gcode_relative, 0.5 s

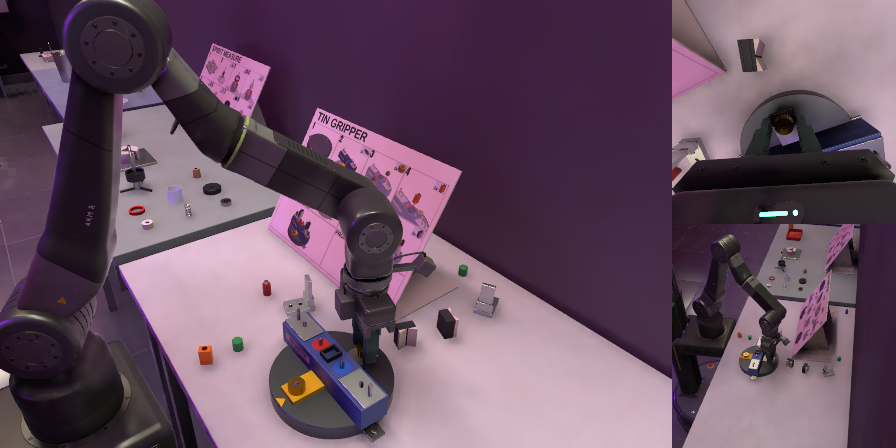R 445 -273 48, 0 0 -100, -34 -94 -1, 33. Base. Camera 59 -695 613, 53 68 -51, 79 -61 0

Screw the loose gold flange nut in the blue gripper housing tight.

G91 G1 X0.2 Y0.5 Z-0.1 A-0.5 B0.0 C59.6 S33.3
